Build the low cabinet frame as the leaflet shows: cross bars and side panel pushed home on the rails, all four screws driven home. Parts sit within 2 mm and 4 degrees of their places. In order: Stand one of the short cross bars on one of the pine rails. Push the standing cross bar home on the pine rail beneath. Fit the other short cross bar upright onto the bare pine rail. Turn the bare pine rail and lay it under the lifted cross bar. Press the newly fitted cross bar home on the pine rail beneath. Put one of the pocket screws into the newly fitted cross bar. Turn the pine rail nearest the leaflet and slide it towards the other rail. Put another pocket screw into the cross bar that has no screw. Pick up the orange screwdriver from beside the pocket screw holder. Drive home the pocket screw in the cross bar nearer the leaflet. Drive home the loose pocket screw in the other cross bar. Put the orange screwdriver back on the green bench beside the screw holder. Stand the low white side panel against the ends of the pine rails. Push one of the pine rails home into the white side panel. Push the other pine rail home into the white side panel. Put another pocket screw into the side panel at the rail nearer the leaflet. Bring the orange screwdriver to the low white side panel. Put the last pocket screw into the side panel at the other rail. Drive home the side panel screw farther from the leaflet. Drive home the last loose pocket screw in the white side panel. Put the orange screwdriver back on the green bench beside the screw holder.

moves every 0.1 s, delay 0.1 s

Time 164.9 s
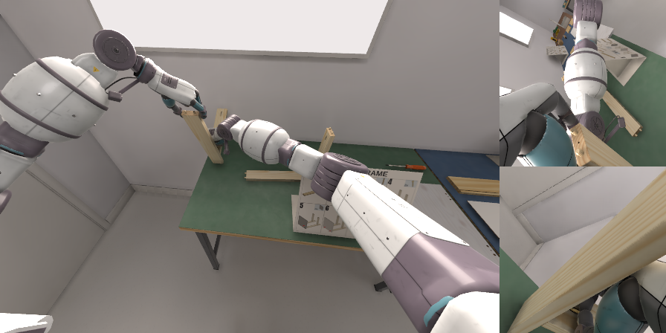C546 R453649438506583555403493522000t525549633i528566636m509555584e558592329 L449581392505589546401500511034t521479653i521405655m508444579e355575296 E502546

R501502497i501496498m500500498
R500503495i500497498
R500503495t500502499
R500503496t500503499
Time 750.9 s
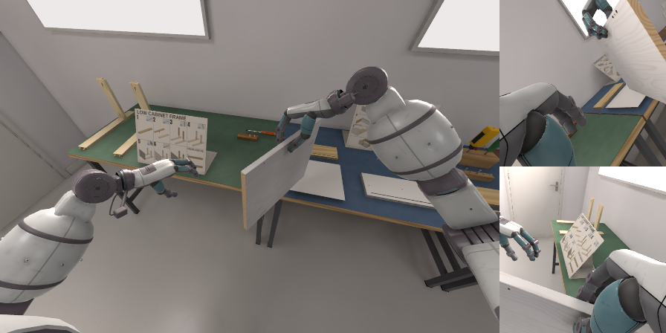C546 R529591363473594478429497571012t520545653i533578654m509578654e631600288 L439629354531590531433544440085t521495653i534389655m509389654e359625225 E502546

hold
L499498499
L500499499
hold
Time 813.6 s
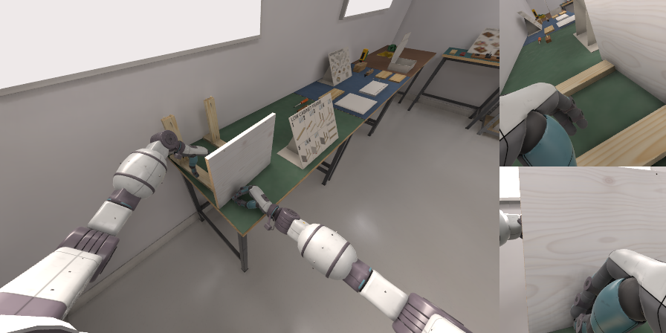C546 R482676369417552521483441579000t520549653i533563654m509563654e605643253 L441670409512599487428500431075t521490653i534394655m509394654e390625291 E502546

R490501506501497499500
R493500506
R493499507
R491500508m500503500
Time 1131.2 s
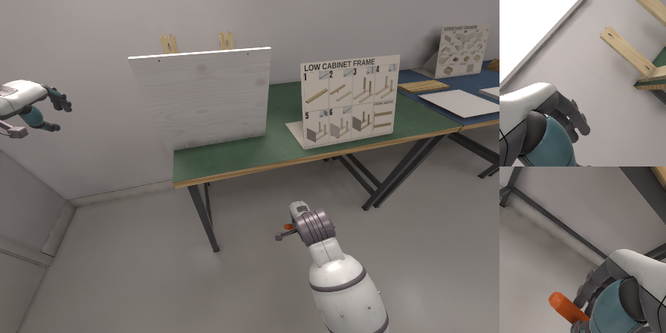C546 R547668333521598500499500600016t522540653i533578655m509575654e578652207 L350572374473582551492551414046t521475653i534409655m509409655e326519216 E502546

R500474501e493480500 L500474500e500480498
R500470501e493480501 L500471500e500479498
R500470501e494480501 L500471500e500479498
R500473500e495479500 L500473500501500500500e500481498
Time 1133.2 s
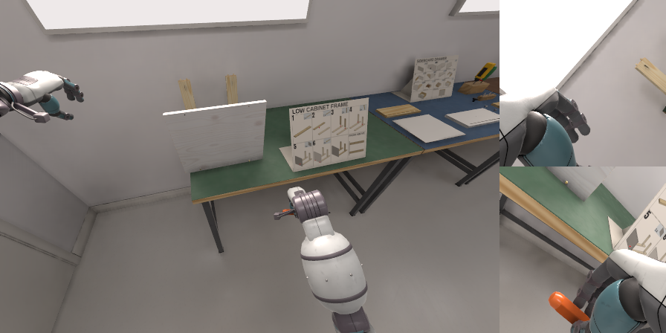C546 R548668350521598502499498600016t522540653i533578655m509575654e571658223 L351572390473581552492552415046t521475653i534409655m509409655e326535230 E502546

R500478499e497474498 L500479499e501494499
R500480499499500500500e496475497 L500480500e501497500
R500485498e496476495 L500486500499500500500e502500500
R500491498499500500500e497478493 L500492500e503503501
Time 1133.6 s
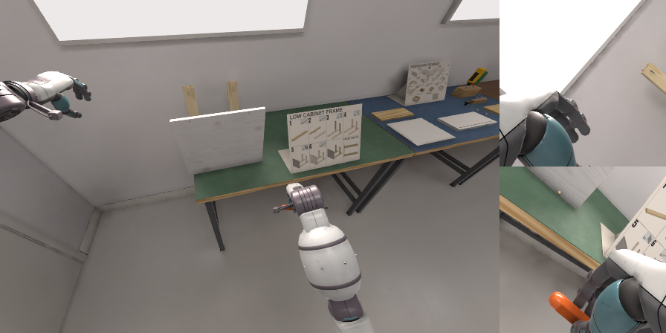C546 R548671358521598502499498600016t522540653i533578655m509575654e570659229 L351575397473581552492552415046t521475653i534409655m509409655e326544237 E502546

R500497496e497486493 L500499500e503505501
R500502496499500500500e497495495 L500504501499500500500
R500504497
hold
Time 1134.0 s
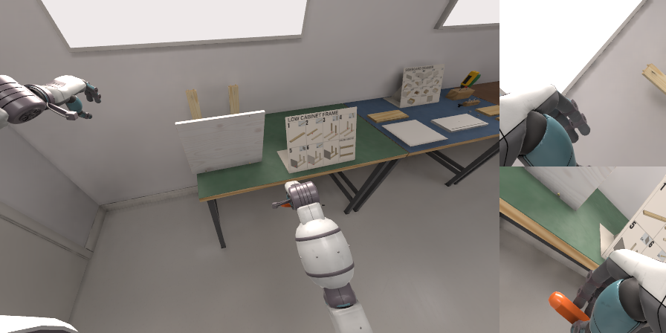C546 R549677363521598500499500600015t522540653i533578655m509575654e569660234 L352581405474582551492551414046t521475653i534409655m509409655e327553245 E502546

hold
hold
R499498500500499500500 L502498500
R496497502500495500500t502521493e515497504 L511498502501500499500
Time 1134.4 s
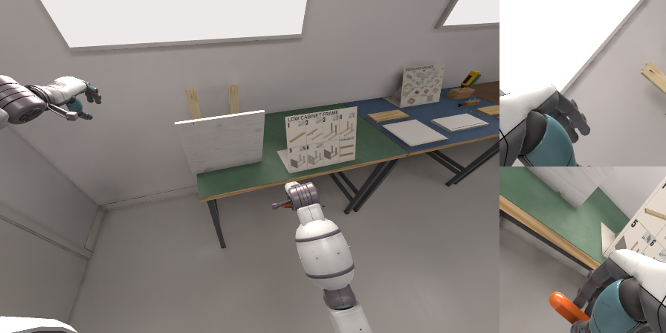C546 R549676363521598500499500600015t522540653i533578655m509575654e569660233 L352581404473582551492551414046t521475653i534409655m509409655e327553245 E502546

R493497504501491499500e522496505 L523499506502500498500
R490497505502486499500 L538500510502500497500
R486497505502483499500 L549500512502500496500
R485494507502481498500 L553499513502500496500
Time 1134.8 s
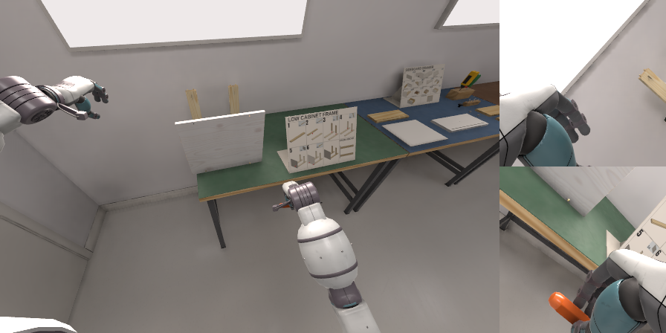C546 R546676364523597503488499599015t522540653i533578654m509575654e576658234 L360581406476582552493552415046t521475653i534409655m509409655e329558249 E502546

R485494507502480497500 L552500513502500495500
R485495506502480497500 L552501513501500494500
R485496506501480497500 L552500512500500494500
R485495506501480497500 L553500512498500494500e522526536
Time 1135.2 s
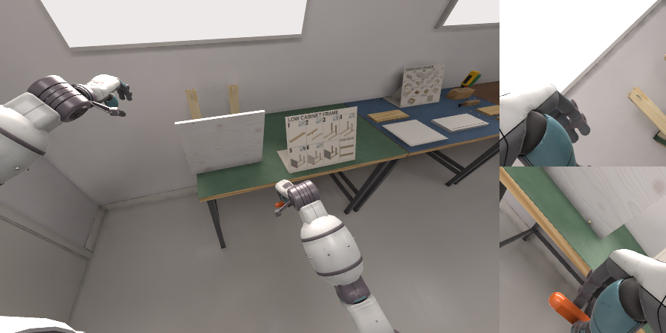C546 R540674366525596512462498592015t521540653i533578654m509575654e584656238 L381581412482582554497554416046t521475653i534409655m509409655e335573261 E502546

R484495506500480497500 L553500512498500494500e524523537
R484494506500480497500 L553499512497500493500e526521538
R484494507500480498500 L553499511496500493500
R484494508500480498500 L552497511496501493500
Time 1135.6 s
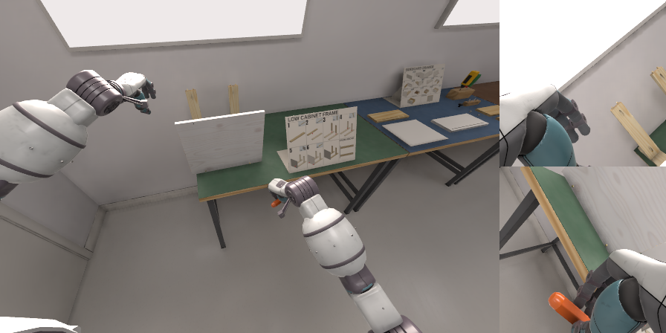C546 R534673369526594520438501579015t521540653i533578654m509575654e591652245 L403582416489585551502552414046t521475653i534409655m509409655e345583275 E502546

R484495508500480498500 L553498511495501493500
R484495508500480498500 L552499511494501493500
R483495509499480498500 L553499511493501493500e534508538
R483494510499480499500 L553500510493501493500e535505537
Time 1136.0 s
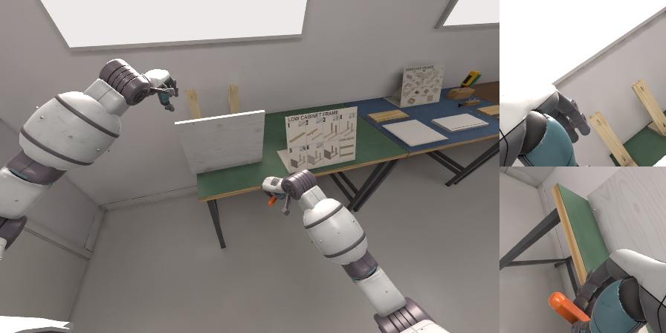C546 R527671372524593527419504559015t521540653i533578654m509575654e597647254 L425581420498589545506545411046t521475653i534409655m509409655e358590291 E502546

R484494511499480499500 L552500511493500493500e537504536
R484496510499480500500 L553503510492500493500e539505534
R484496512499479501500 L552504511491499493500e541504533
R484496512499479502500 L552506511491498492500e542504531
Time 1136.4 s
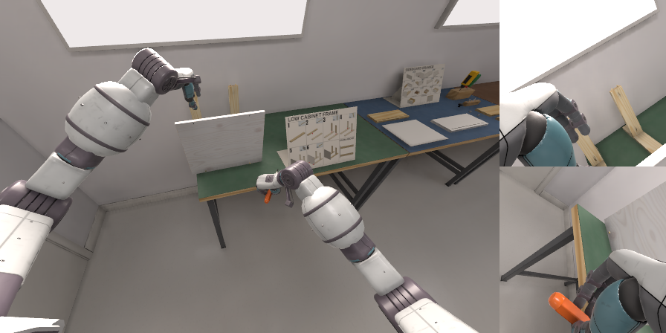C546 R521670376519593531407507535015t521540653i533578654m509575654e599642264 L447582424507593535509534407046t521475653i534409655m509409655e373592305 E502546

R485497514498480502500 L552510511490498491500e543504529
R485500513498480503500 L551513511490497491500
R486500515497480503500 L549515512490496490500
R487502514497480503500 L548518513490495490500
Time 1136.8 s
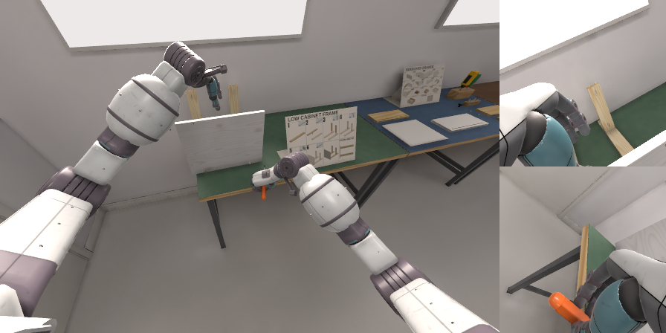C546 R514669381508594533400506507015t521540653i533578654m509575654e599637275 L468586428518596522515519403046t521475653i534409655m509409655e390594317 E502546

R489502514497481504500 L545522512491494490500
R491503511497484504500 L538520510492495491500
R494502508497488503500 L528517507494495493500
R496500505499493501500 L514508504
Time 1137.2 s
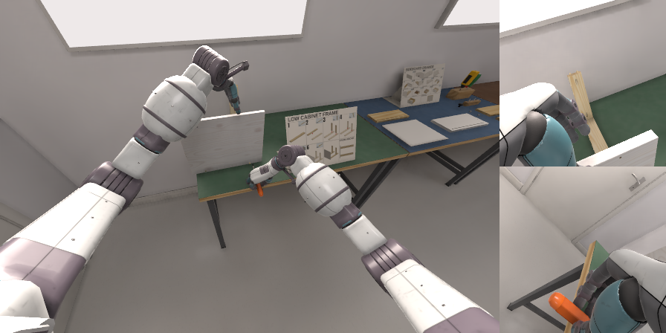C546 R509671386495595530402501481015t521540653i533578654m509575654e594633285 L486594432530595510524503403046t521475653i534409655m509409655e407597323 E502546

L504503501
R499499499500500500500
hold
hold
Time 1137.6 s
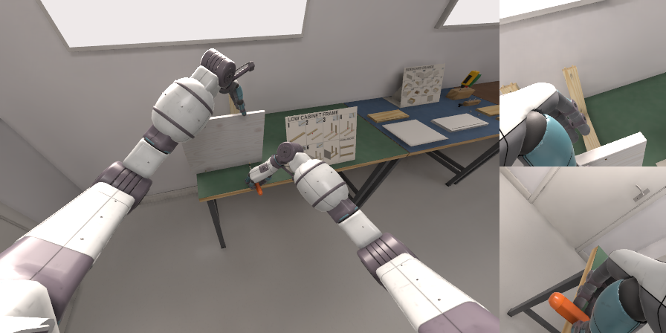C546 R508671387493596529403500475015t521540653i533578654m509575654e593631288 L491596433532594509527500404046t521475653i534409655m509409655e411598325 E502546

R501503504 L503507500e498501499
R502506508499501500500 L505514500t501499500i500502500m500502500
R502508509 L506519500t501496500i499502500
R502507509499501499500 L506518500500501499500t501498500
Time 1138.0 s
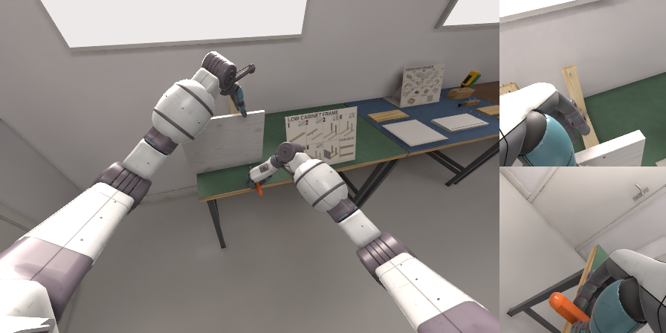C546 R508672389493596528403500476015t521540653i533578654m509575654e592631288 L491599433532594509527500404045t521475653i534409655m509409655e411598324 E502546

R501506508 L506515500t500500501
R501504508 L504512500t500495499i500504499m500504499
R500502506 L503508500t500499500i500502500m500502500
R500501504500501500500 L501505500t500496500i500504500m500505500
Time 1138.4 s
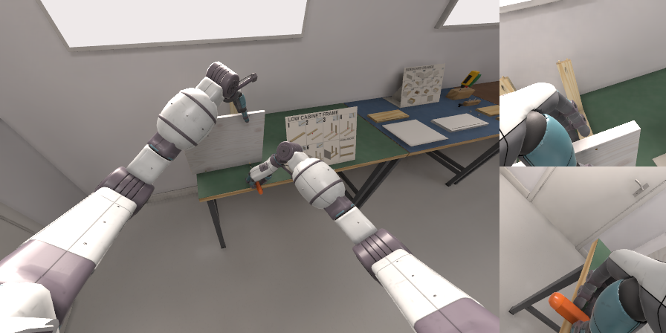C546 R509675392494596527403500477015t521540653i533578654m509575654e590630290 L494605433533594509526500403041t521472653i533411655m509411655e412602323 E502546

Lt500494499i500502500m500503499
L500501500t501483496i499508498m500508497
R500499500 Lt500500501i500501500m500501500
Lt500501501i501503500m500502501
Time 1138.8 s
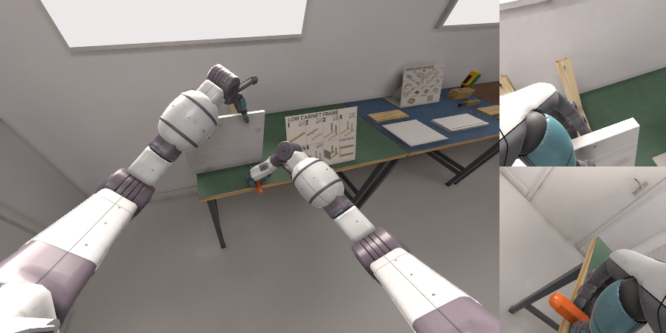C546 R509676393494596527403500477015t521540653i533578654m509575654e589630291 L494607433533594509526500403027t522464652i533416654m509417653e412602322 E502546

Lt500502501i501500501m500499501
Lt501489497i500506499m500505499
Lt500501500i500499500m500500501
Lt499501501i500502500m500503501
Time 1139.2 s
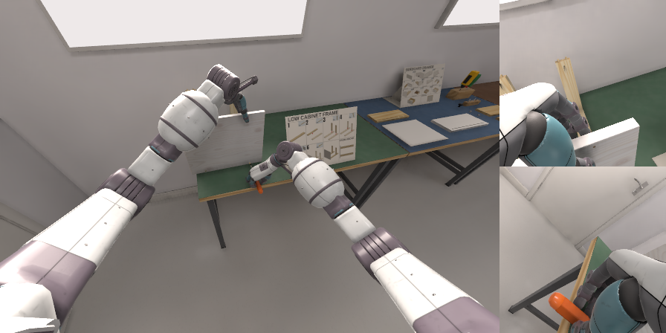C546 R509675393494596527403500477015t521540653i533578654m509575654e590630291 L494607433533594509526500403022t522462652i534419654m509418654e412602322 E502546

Lt499502501i500501500m500499500
Lt501490498i499506499m500505498
Lt502482494i499509497m500508496
Lt501485495i499508498m500507497
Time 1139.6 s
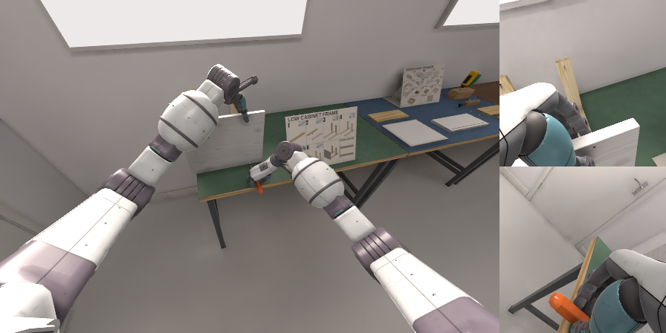C546 R509675393494596527403500477015t521540653i533578654m509575654e590630291 L494607433533594509526500403020t522460652i534420654m509419654e412602322 E502546

Lt500492498m500506498
Lt501486496i499509498m499509497
Lt502480493i498513497m499512496
Lt502479492i498513496
Lt502478491i498514495m499513495
Lt503477491
Li498514496
hold
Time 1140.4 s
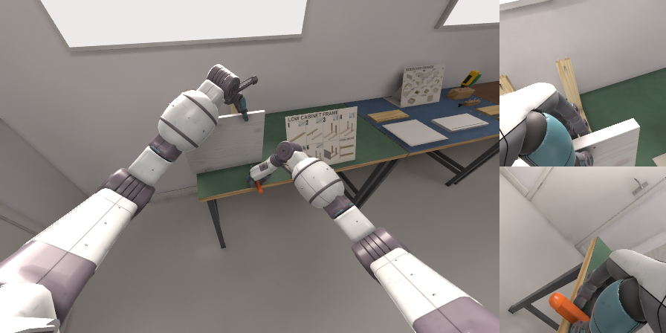C546 R509675393494596527403500477015t521540653i533578654m509575654e590630291 L494607433533594509526500403012t522455651i533422654m509422654e412602322 E502546

hold
R499500501 L500501498
R499501502 L500503498
R499501502
R499500502
R499500503
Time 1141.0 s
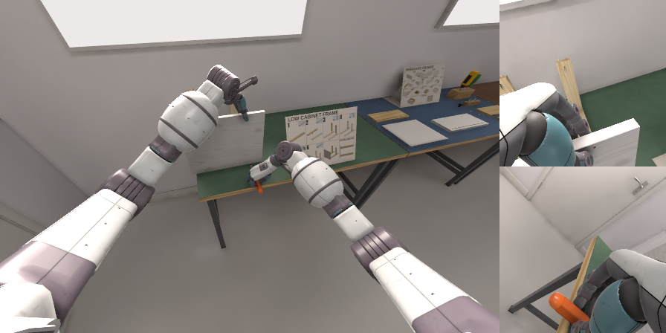C546 R509676394494596527403500477015t521540653i533578654m509575654e589630292 L494607433533594509526501403012t522455651i533422654m509422654e412603322 E502546

R499500503
hold
R499501503501500500500
hold
hold
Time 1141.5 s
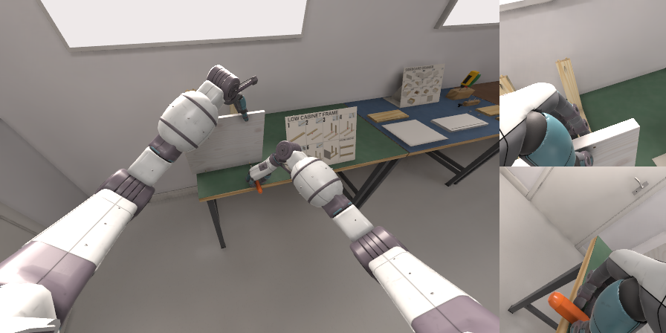C546 R508676394494596527403501477015t522540653i533578654m510575654e589630292 L494607433533594509526501403012t522454651i533422654m509422654e412603322 E502546

R500501501
Rt502516496i499490497m499494498
Rt501505499i500497499m500498499
Rt500499500i500501500m500501500
hold
Rt500499500i499501500m500501500 Lt502478492
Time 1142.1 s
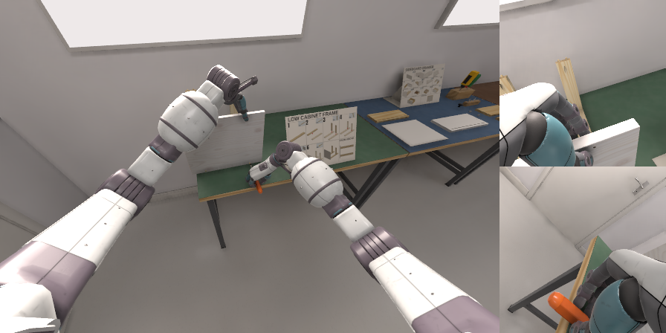C546 R508676394494596527403501477018t522539653i534579655m510576654e589630292 L494607433533594509526501403012t522454651i533422654m509422654e412603322 E502546

Rm500501500
Rt500497500i500503500m500503500
Rt500493500i500507500m500509500
Rt499489500i500510500m500513500
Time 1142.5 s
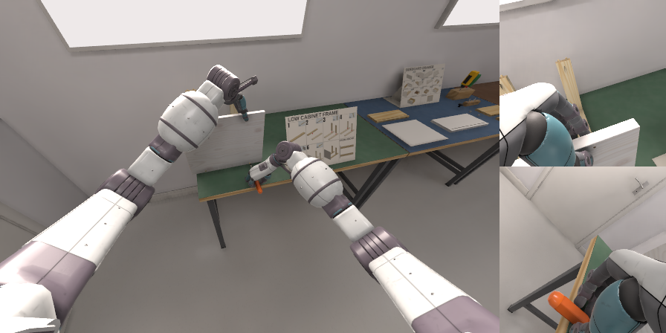C546 R508676394494596528403501477022t522537653i533581655m510578654e589630292 L494607433533594509526501403012t522454651i533422654m509422654e412603322 E502546

Rt499492500i500506500m500508500
Rt499496500i501502500
Ri501498500
hold
Ri500499500
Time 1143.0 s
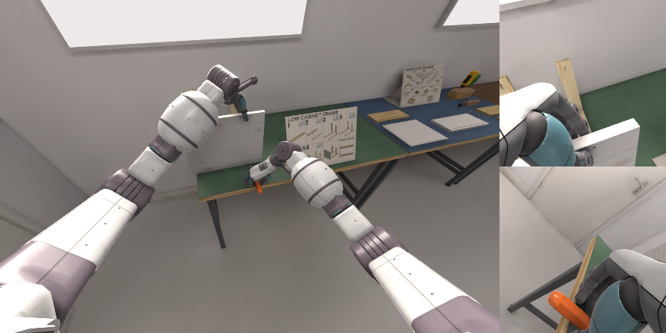C546 R508676394494596528403501477039t521528653i534587655m510588654e589630292 L494607433533594509526501403012t522454652i533422654m509422654e412603322 E502546

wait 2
R500496500t500498500i500503500m499503500
R500492499
R500487499
R500484497501499500500
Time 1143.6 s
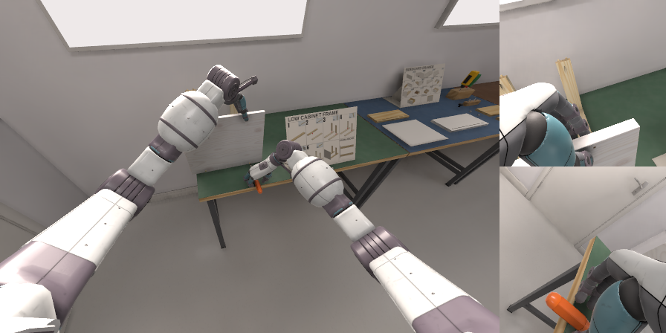C546 R508674394494596528403501477043t521527653i534590655m509590654e589630292 L494607433533594509526500403012t522455652i533422654m509422654e412603322 E502546

R500476492504495499500
R500471486508490497500
R499478481514484494500
R497490477519480492500
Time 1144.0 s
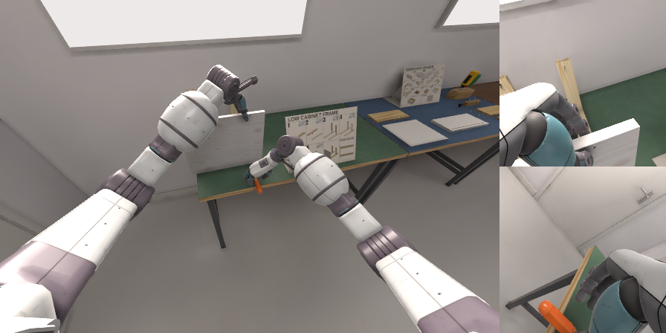C546 R508664391494593535405506469044t521526653i534590655m509591654e593628291 L494607433533594509526500403012t522455652i533422654m509422654e412603322 E502546

R498500475521479491500
R499500477522479490500
R501501478522480489500
R502502478522481488500
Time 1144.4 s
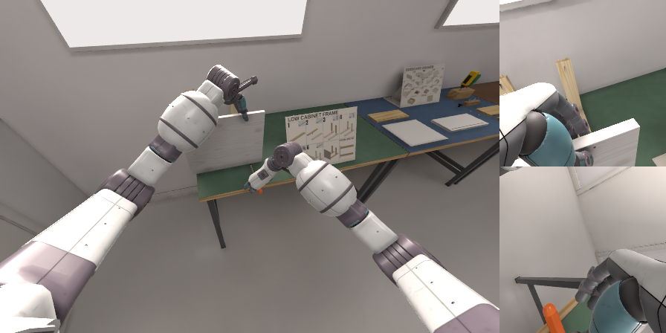C546 R508663382492580559420531448044t521526653i534590655m509591654e602628286 L494607433533594509526500403012t522454652i533422654m509422654e412603322 E502546

R504504479522483487500
R505505481523484486500
R506508483522485484500
R507508485522486482500
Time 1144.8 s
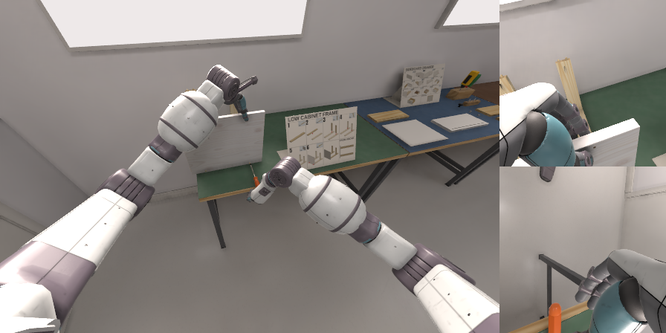C546 R509663375489559580442561446044t521526653i534590655m509591654e611627279 L494607433533594509526500403012t522454652i533422654m509422654e412603322 E502546

R507510488521487480500e510500488
R507511490520488478500e506502489
R508512492519490477500
R508512494518491476500
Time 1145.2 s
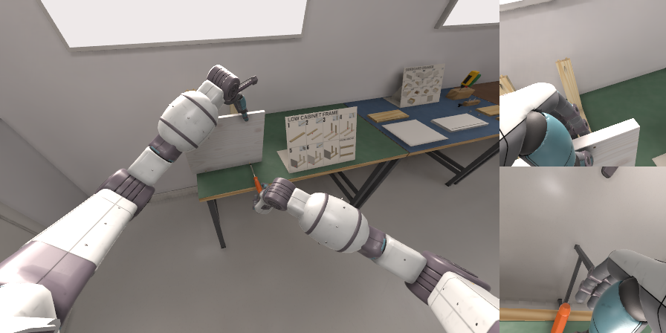C546 R512666371487538592472587460044t521526653i534590655m509591654e616627274 L494607433533594509526500403012t522454652i533422654m509422654e412603322 E502546

R506513495518492475500
R505512497517492474500
R504512498516493473500
R505511500516494473500
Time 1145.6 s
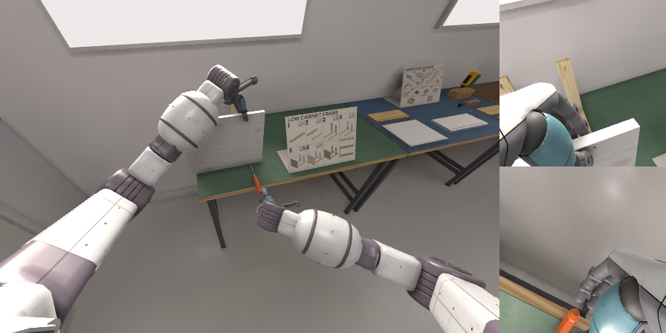C546 R514670369485519597509598482044t521526653i534590655m509591654e615628273 L494607433533594509526501403012t522454652i533422654m509422654e412603322 E502546

R504512500516495472500
R503511500515495472500
R501510500514496472500
R502509502513496471500
